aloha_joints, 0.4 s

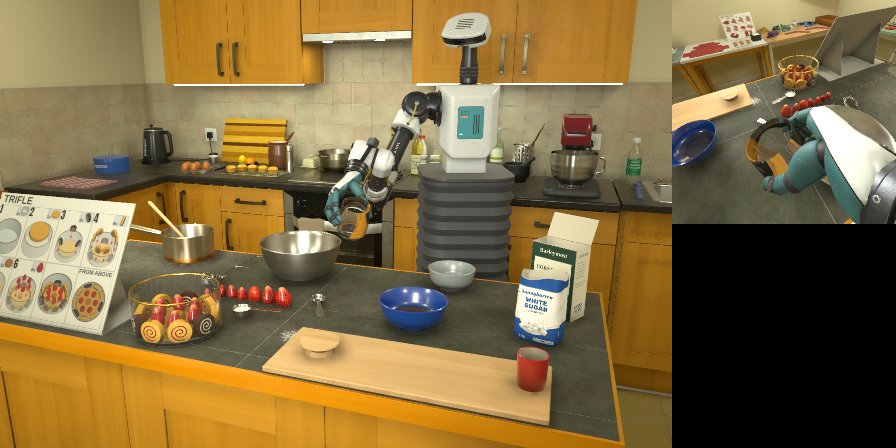R joints 22 25 103 7 -77 77, 581 -388 183, 55 32 -77, 49 -87 -2, 76, tips 16 1 125, 21 91 126, 4 93 125, -13 91 122, -28 89 109. Torso joints 446. Base. Camera 2084 -346 557, -97 -6 -25, -6 100 -1
[0.390, 0.431, 1.801, 0.120, -1.342, 1.337, 0.79, 0.016, 0.001, 0.125, 0.021, 0.091, 0.126, 0.004, 0.093, 0.125, -0.013, 0.091, 0.122, -0.028, 0.089, 0.109, 0.446, 0.000, 0.000, 0.000]

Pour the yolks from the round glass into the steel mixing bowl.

[0.420, 0.299, 1.596, 0.403, -0.912, 1.130, 0.64, 0.018, 0.032, 0.123, 0.021, 0.074, 0.126, 0.004, 0.084, 0.125, -0.013, 0.087, 0.122, -0.028, 0.089, 0.109, 0.446, 0.000, 0.000, 0.000]
